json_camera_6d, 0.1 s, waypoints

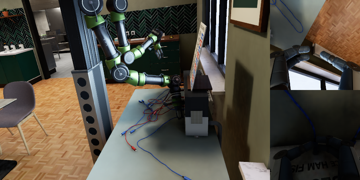R 283 178 1244, 24 87 43, 12 -47 88, 4, tips 0 -10 126, 12 10 129, -12 12 130. L 222 -283 1775, 27 89 37, -26 -30 92, 24, tips 0 21 130, 12 -20 130, -12 -20 130. Base. Camera 679, -11 -93 -36
{"right": {"position": [0.283, 0.178, 1.244], "rotation": [-0.964, 0.158, 0.213, 0.117, -0.467, 0.877], "gripper": 0.004, "thumb": [0.000, -0.010, 0.126], "index": [0.012, 0.010, 0.129], "middle": [-0.012, 0.012, 0.130]}, "left": {"position": [0.222, -0.283, 1.775], "rotation": [-0.927, 0.343, -0.153, -0.263, -0.302, 0.916], "gripper": 0.024, "thumb": [0.000, 0.021, 0.130], "index": [0.012, -0.020, 0.130], "middle": [-0.012, -0.020, 0.130]}, "base": [0.000, 0.000, 0.000]}

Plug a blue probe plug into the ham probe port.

{"right": {"position": [0.296, 0.176, 1.241], "rotation": [-0.965, 0.162, 0.207, 0.109, -0.467, 0.877], "gripper": 0.000, "thumb": [0.000, 0.002, 0.118], "index": [0.012, -0.001, 0.123], "middle": [-0.012, -0.002, 0.123]}, "left": {"position": [0.223, -0.282, 1.775], "rotation": [-0.929, 0.340, -0.145, -0.255, -0.305, 0.918], "gripper": 0.024, "thumb": [0.000, 0.021, 0.130], "index": [0.012, -0.019, 0.130], "middle": [-0.012, -0.020, 0.130]}, "base": [0.000, 0.000, 0.000]}
